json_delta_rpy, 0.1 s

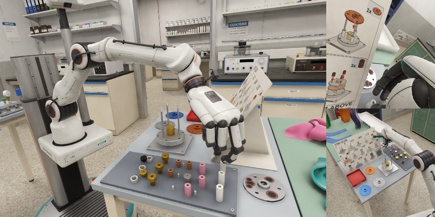R 861 117 69, 5 -2 -100, 94 -33 5, 17, tips 21 47 176, 34 85 178, 9 86 177, -14 57 94, -31 55 84. Base. Camera 1050 -327 373, -64 70 -33, 75 65 -7

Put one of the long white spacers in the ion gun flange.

{"arm": {"position": {"x": 0.2, "y": 0.0, "z": -1.5}}}
